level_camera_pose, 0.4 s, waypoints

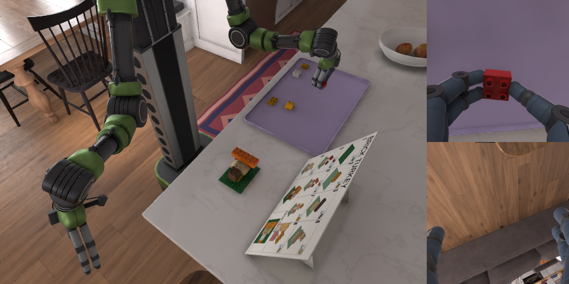R -383 689 227, -4 88 -48, 70 -32 -64, 126, tips 0 -75 146, 12 74 147, -12 74 147. L 406 791 931, 1 100 0, 76 -1 65, 26, tips 0 20 144, 12 -23 146, -12 -23 146. Base. Camera 872, -5 78 62, 100 7 0
R404672307496588452570468436126t500500500i500500500m500500500 L602698483501600500576499565026t500500500i500500500m500500500 B500500500

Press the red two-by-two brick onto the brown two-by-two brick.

L574692453500600501595500532011t500479491i500519493m500519493
